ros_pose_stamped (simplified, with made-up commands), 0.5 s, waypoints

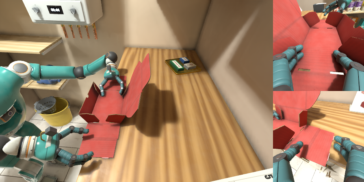R 656 -109 42, 77 43 -47, 51 -86 4, 84, tips 0 -51 145, 12 50 146, -12 50 146. L 663 185 20, 22 -88 -42, -98 -18 -13, 81, tips 0 49 145, 12 -49 147, -12 -49 147. Base. Camera 862 -304 492, -10 74 -66, 99 14 1
right_pose: {position: {x: 0.6562, y: -0.1093, z: 0.0422}, orientation: {x: -0.826, y: -0.235, z: -0.499, w: 0.118}}
right_gripper: {position: 0.0840}
right_thumb: {thumb_x: 0.0000, thumb_y: -0.0509, thumb_z: 0.1452}
right_index: {index_x: 0.0115, index_y: 0.0503, index_z: 0.1462}
right_middle: {middle_x: -0.0115, middle_y: 0.0501, middle_z: 0.1463}
left_pose: {position: {x: 0.6627, y: 0.1846, z: 0.0204}, orientation: {x: 0.627, y: -0.566, z: 0.444, w: 0.300}}
left_gripper: {position: 0.0812}
left_thumb: {thumb_x: 0.0000, thumb_y: 0.0491, thumb_z: 0.1453}
left_index: {index_x: 0.0115, index_y: -0.0491, index_z: 0.1468}
left_middle: {middle_x: -0.0115, middle_y: -0.0493, middle_z: 0.1470}
base: {forward: 0.0000, left: 0.0000, turn_left: 0.000}

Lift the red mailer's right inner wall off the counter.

right_pose: {position: {x: 0.6089, y: -0.1686, z: 0.0004}, orientation: {x: -0.845, y: -0.129, z: -0.518, w: -0.027}}
right_gripper: {position: 0.0838}
right_thumb: {thumb_x: 0.0000, thumb_y: -0.0508, thumb_z: 0.1452}
right_index: {index_x: 0.0115, index_y: 0.0486, index_z: 0.1465}
right_middle: {middle_x: -0.0115, middle_y: 0.0504, middle_z: 0.1461}
left_pose: {position: {x: 0.6633, y: 0.1836, z: 0.0151}, orientation: {x: 0.629, y: -0.566, z: 0.444, w: 0.296}}
left_gripper: {position: 0.0824}
left_thumb: {thumb_x: 0.0000, thumb_y: 0.0496, thumb_z: 0.1461}
left_index: {index_x: 0.0115, index_y: -0.0488, index_z: 0.1468}
left_middle: {middle_x: -0.0115, middle_y: -0.0500, middle_z: 0.1470}
base: {forward: -0.0001, left: -0.0001, turn_left: 0.000}
